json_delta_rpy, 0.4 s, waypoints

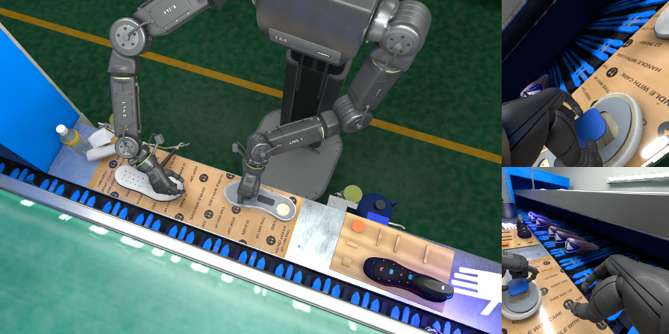R 521 -209 151, -29 50 -82, 78 62 10, 12, tips 13 22 105, 13 57 105, 6 36 62, -8 33 55, -18 32 50. L 431 -38 44, 0 1 -100, -100 -7 0, 26, tips 13 -13 91, 13 -66 92, 5 -38 53, -8 -35 48, -18 -35 44. Base. Camera 753 157 1252, -32 -17 -93, -42 91 -2

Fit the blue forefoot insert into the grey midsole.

{"right": {"position": {"x": 0.1, "y": 0.4, "z": 0.1}, "thumb": {"thumb_x": 0.3, "thumb_y": 0.0, "thumb_z": 0.0}, "index": {"index_x": -0.2, "index_y": 0.4, "index_z": -0.1}, "middle": {"middle_x": 0.0, "middle_y": 0.0, "middle_z": -0.2}, "ring": {"ring_x": 0.0, "ring_y": -0.1, "ring_z": 0.0}, "little": {"little_x": 0.2, "little_y": 0.0, "little_z": 0.1}}, "left": {"position": {"x": -0.8, "y": -6.0, "z": -14.4}, "rotation": {"roll": -0.2, "pitch": 0.1, "yaw": -0.2}, "grip": 0.14, "thumb": {"thumb_x": 0.3, "thumb_y": -4.5, "thumb_z": -0.9}, "index": {"index_x": 0.6, "index_y": 5.7, "index_z": -1.2}, "middle": {"middle_x": 0.0, "middle_y": 0.5, "middle_z": 0.7}, "ring": {"ring_x": -0.1, "ring_y": 0.3, "ring_z": 0.5}, "little": {"little_x": 0.4, "little_y": 0.4, "little_z": 0.3}}, "base": {"forward": 0.0, "left": 0.1, "turn_left": 0.0}}
